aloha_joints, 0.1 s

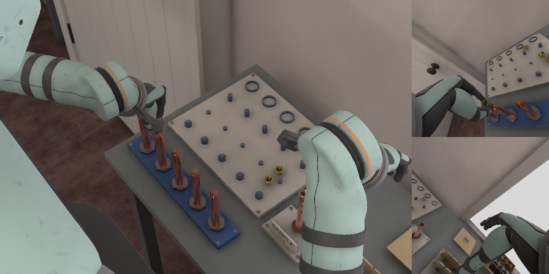R joints 31 13 -18 121 62 -142 86, 448 -130 269, 0 0 -100, 100 0 0, 81, tips 13 -10 103, 18 89 104, 3 90 105. L joints 13 51 -42 131 49 -120 128, 346 259 134, 0 0 -100, -86 -51 0, 6, tips 14 -26 105, 13 -51 106, 5 -37 56. Torso joints 377. Base. Camera 2 -404 998, 35 52 -78, 79 -61 -4
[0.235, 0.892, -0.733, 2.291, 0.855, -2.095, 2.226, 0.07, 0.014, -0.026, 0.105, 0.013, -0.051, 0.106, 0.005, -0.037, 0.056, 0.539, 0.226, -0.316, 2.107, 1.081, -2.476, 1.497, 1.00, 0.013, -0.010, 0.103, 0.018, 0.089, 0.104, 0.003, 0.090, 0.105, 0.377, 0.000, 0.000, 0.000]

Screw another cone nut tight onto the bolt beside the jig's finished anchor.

[0.235, 0.892, -0.733, 2.291, 0.855, -2.095, 2.226, 0.00, 0.014, -0.032, 0.103, 0.014, -0.045, 0.104, 0.005, -0.037, 0.056, 0.539, 0.226, -0.316, 2.106, 1.081, -2.476, 1.497, 1.00, 0.013, -0.010, 0.103, 0.018, 0.089, 0.104, 0.003, 0.090, 0.105, 0.377, 0.000, 0.000, 0.000]
